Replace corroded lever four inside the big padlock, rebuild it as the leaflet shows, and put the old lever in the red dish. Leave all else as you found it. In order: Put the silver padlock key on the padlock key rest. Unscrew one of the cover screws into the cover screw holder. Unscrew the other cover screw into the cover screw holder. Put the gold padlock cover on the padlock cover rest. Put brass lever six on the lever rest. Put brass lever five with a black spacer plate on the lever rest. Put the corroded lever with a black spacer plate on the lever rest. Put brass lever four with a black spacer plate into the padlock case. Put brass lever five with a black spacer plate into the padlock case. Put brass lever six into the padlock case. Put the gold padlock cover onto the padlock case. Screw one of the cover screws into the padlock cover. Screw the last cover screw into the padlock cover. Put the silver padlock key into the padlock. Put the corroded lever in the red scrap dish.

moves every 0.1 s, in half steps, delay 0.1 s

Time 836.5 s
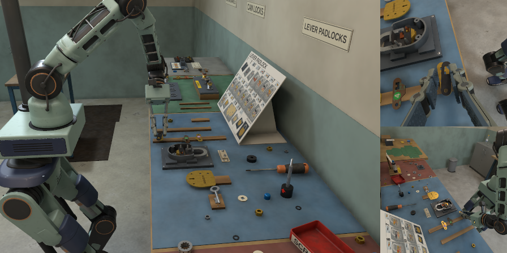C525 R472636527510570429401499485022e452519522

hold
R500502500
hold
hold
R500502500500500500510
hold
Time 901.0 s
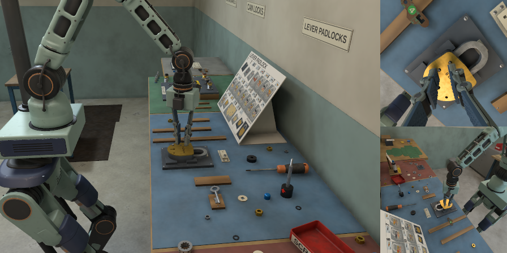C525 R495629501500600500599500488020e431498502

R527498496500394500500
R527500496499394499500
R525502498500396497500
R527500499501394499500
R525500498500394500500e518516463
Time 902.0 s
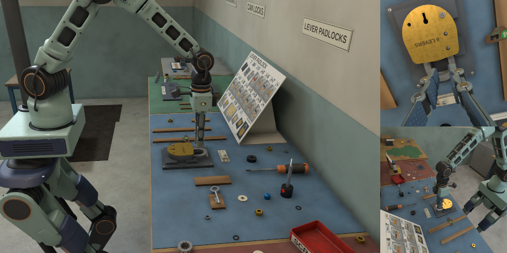C525 R510629499499600500467499594020e441506485

R527500499500394500500
R528500498500394497500
R527500496500394497500e515524461
R525500498500394500500
R525500498500396500500
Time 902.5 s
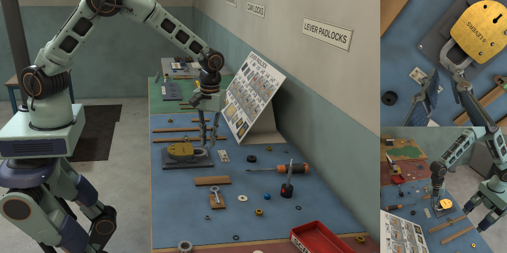C525 R517629499499600500402499521020e446513475

R525500498499396499500
R525500498499394499500
R527500496500394500500
R527500496501394499500
R525500498501394499500
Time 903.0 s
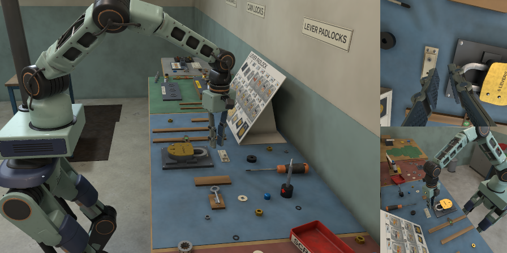C525 R525629498499600501430500429020e451522468

R525502498499394499500e517540472
R525506498499394499500
R523512498500404500500
R516522499500440500500
R507530502501478499500
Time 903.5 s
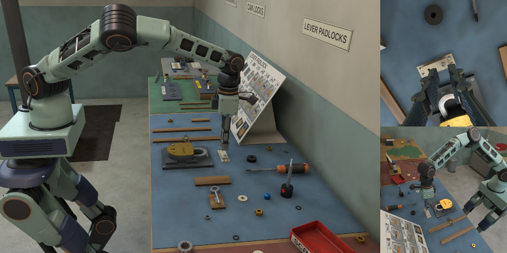C525 R531633497499600500510501400020e456532462

R501522501
R500508500499500499500
R500500500
R500500500500500500500
hold
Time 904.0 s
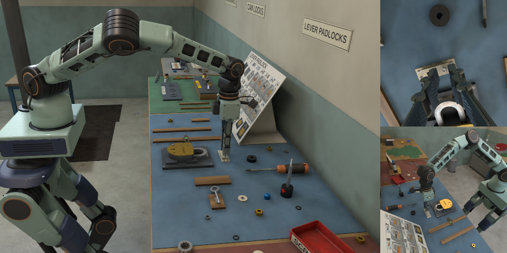C525 R531635497500600500510500401020e456533462

hold
R500508500
R500518500
R500520500
R500514500
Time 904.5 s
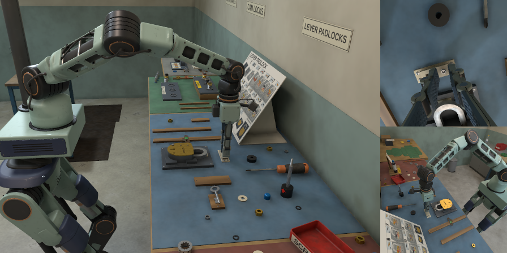C525 R531638497500600501510501401020e457535462

hold
hold
hold
R501500499500500500488
hold
R500500500
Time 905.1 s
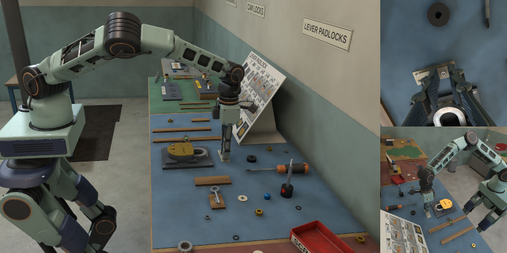C525 R531639497500600500510501401010e457535462

hold
R500494500
R500484500
R500470500
R500454500
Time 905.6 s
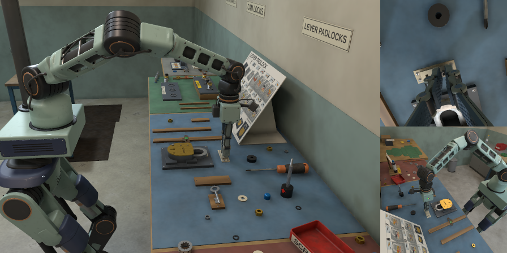C525 R531635497500600500510500401008e456533462

R490448496
R473448490
R452464479
R431482469e444458462
R417496466
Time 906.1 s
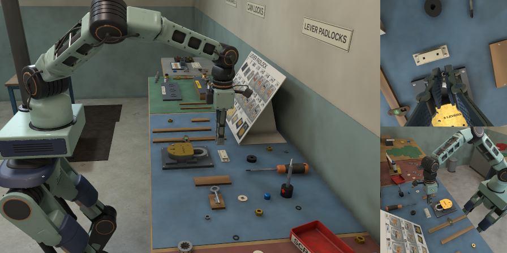C525 R521624493500600500510500401008e446523458

R411500472
R407502482
R407502490
R410502496
R421504502
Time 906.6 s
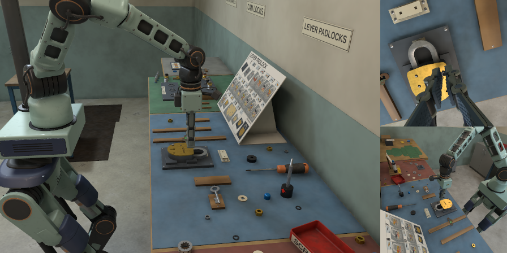C525 R496624488501600501510501401008e427510454

R443512502
R469524500
R489524500
R496514501
hold
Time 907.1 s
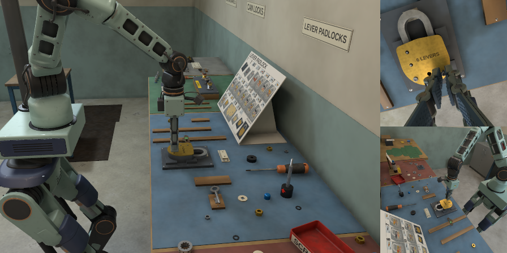C525 R487629489500600501510501401008e424508454

hold
hold
R501492501
R503484500
R513476499
R527474499
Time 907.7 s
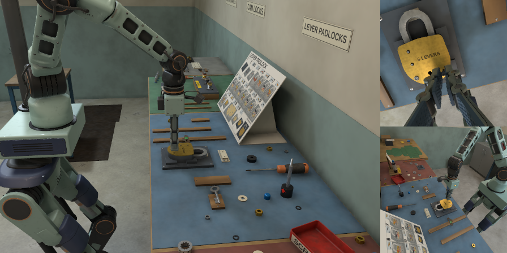C525 R488625489500600501510501401008e423507454

R554482498
R578494497
R592500503
R596500510e569550505
R594500520e570550515
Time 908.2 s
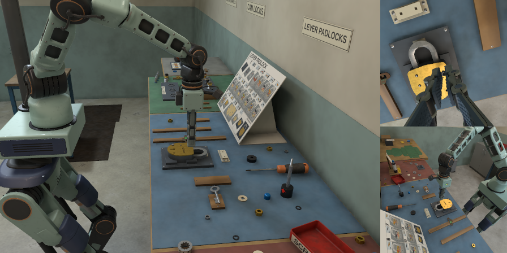C525 R507623489499600501510501401008e437517454

R590502527e568546526
R583506534e563544533
R572514531e555544533
R549534522e541540522
R525554512e528534509
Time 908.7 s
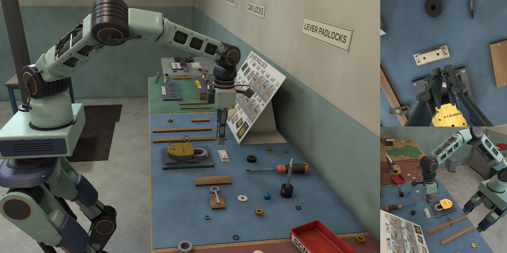C525 R530627497498600501510501401008e454530462

R510554504e517526500
R503542500
R500524500
hold
hold
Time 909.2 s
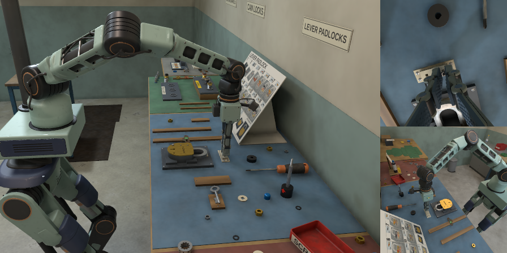C525 R531637497499600500510500401008e457534462

hold
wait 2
R499502499
R500504497
R501504499
R500506500
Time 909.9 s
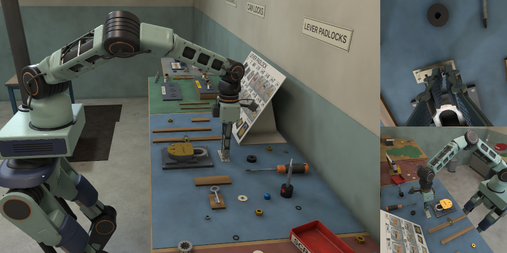C525 R531637497500600500510501401008e457535462

R499510501
hold
hold
R500504500
R500498500
